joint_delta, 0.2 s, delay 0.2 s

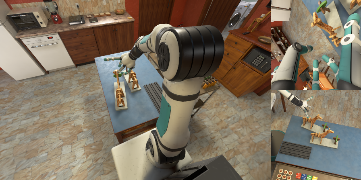R joints 14 9 112 -135 -51 -32, 602 6 421, 38 46 -80, -92 23 -30, 40, tips 0 -28 146, 111 -36 131, 17 23 146, -16 22 146, -113 -36 129. Torso joints 839. Base. Camera 11 155 929, 58 -26 -78, -41 -91 0

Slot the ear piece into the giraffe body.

R505434582536545456501t500500500i503499497m500500500r500500500l501500501 B500500500
